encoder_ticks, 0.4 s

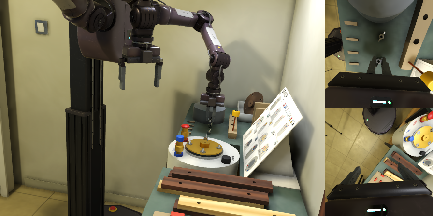R joints 161 66 -146 140 -80 24 -172, 322 -278 1158, 0 -1 -100, 58 82 -1, 110. L joints 83 58 -118 105 -58 -12 60, 401 282 889, 0 0 -100, 96 27 0, 15. Torso joints 853. Base. Camera 833 -1193 1430, -40 86 -31, 90 44 6
3883,2799,382,3638,1132,2319,88,110,2996,2706,709,3240,1388,1914,2731,15,853,0,0,2048

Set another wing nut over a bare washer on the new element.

3881,2799,381,3638,1134,2316,89,110,2999,2549,758,3232,1323,1920,2960,0,854,0,0,2048
